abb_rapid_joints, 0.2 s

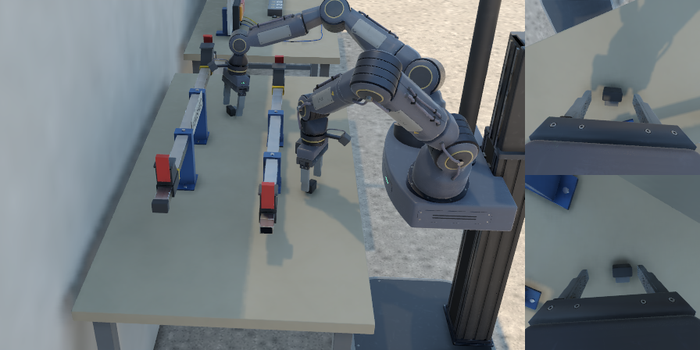R joints 22 58 23 52 -37 66 -29, 653 -330 37, 12 7 -99, 52 -86 0, 89. L joints 13 41 38 115 -56 55 -141, 394 108 37, -1 0 -100, 40 92 0, 75. Torso joints 518. Base. Camera 450 1580 971, 5 -85 -53, -100 -6 1
T_ROB_R: MoveAbsJ [21.7,58.1,23.1,52.0,-37.1,66.2,-29.5], vmax, fine, tool0;
T_ROB_R: g_MoveTo 89.4;
T_ROB_L: MoveAbsJ [12.5,40.9,37.5,115.4,-55.6,54.7,-141.1], vmax, fine, tool0;
T_ROB_L: g_MoveTo 75.4;
Set_torso [517.6];
Set_base [0.0,0.0,0.0];

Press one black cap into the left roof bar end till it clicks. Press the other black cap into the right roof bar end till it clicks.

T_ROB_R: MoveAbsJ [22.1,59.3,22.4,52.4,-37.3,64.4,-28.8], vmax, fine, tool0;
T_ROB_L: MoveAbsJ [12.1,42.8,35.7,115.9,-58.2,52.6,-139.4], vmax, fine, tool0;
Set_base [0.1,0.2,0.0];
